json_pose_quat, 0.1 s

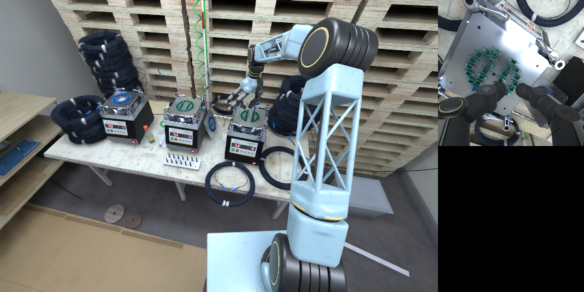R 840 7 371, -2 6 -100, -24 97 6, 12, tips 0 -19 176, 30 124 158, 0 17 178, -30 125 157. Base. Head -2 50. Camera 17 201 988, 65 -2 -76, -4 -100 0
{"arm": {"position": [0.840, 0.007, 0.371], "rotation": [0.004, 0.119, -0.992, -0.029], "gripper": 0.012, "thumb": [0.000, -0.019, 0.176], "index": [0.030, 0.124, 0.158], "middle": [0.000, 0.017, 0.178], "ring": [-0.030, 0.125, 0.157]}, "base": [0.000, 0.000, 0.000], "head": [-0.036, 0.865]}

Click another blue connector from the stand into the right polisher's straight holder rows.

{"arm": {"position": [0.800, 0.049, 0.373], "rotation": [0.005, 0.123, -0.992, -0.025], "index": [0.030, 0.124, 0.157], "middle": [0.000, 0.016, 0.178]}, "base": [0.000, 0.000, -0.001]}
